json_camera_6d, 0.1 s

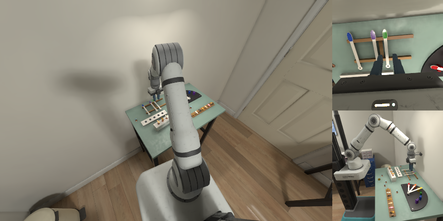R -76 -93 918, 0 65 76, 82 -43 37, 24. Camera 706, 0 -65 -76
{"arm": {"position": [-0.076, -0.093, 0.918], "rotation": [-0.567, -0.622, 0.540, 0.824, -0.429, 0.370], "gripper": 0.024}}

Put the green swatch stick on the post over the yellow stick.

{"arm": {"position": [-0.079, -0.080, 0.930], "rotation": [-0.566, -0.623, 0.539, 0.824, -0.427, 0.372], "gripper": 0.024}}
